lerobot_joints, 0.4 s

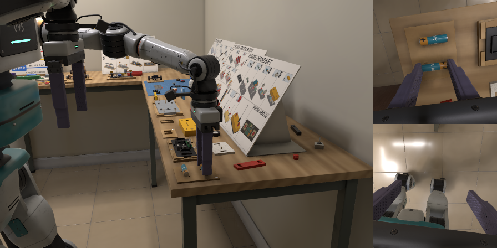R joints 105 30 -86 131 -73 90 -79, 279 -80 193, 0 0 -100, 0 -100 0, 128. L joints 86 -12 -109 28 -75 78 49, 587 -16 23, 0 0 -100, -16 99 0, 50. Torso joints 366. Base. Camera 536 -840 401, 1 95 -30, 100 -1 -2
{"right_j1.pos": 104.9, "right_j2.pos": 29.8, "right_j3.pos": -85.8, "right_j4.pos": 130.5, "right_j5.pos": -72.7, "right_j6.pos": 90.2, "right_j7.pos": -78.7, "right_grip.pos": 100, "left_j1.pos": 85.6, "left_j2.pos": -12.3, "left_j3.pos": -109.4, "left_j4.pos": 27.9, "left_j5.pos": -75.5, "left_j6.pos": 77.6, "left_j7.pos": 48.6, "left_grip.pos": 39, "t1.pos": 366.1, "forward.pos": 0.0, "left.pos": 0.0, "turn_left.pos": 0.0}

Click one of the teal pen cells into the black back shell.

{"right_j1.pos": 104.9, "right_j2.pos": 29.8, "right_j3.pos": -85.9, "right_j4.pos": 130.5, "right_j5.pos": -72.7, "right_j6.pos": 90.2, "right_j7.pos": -78.8, "right_grip.pos": 100, "left_j1.pos": 88.9, "left_j2.pos": -10.6, "left_j3.pos": -108.3, "left_j4.pos": 31.6, "left_j5.pos": -74.9, "left_j6.pos": 79.6, "left_j7.pos": 48.1, "left_grip.pos": 36, "t1.pos": 366.1, "forward.pos": 0.0, "left.pos": 0.0, "turn_left.pos": 0.0}
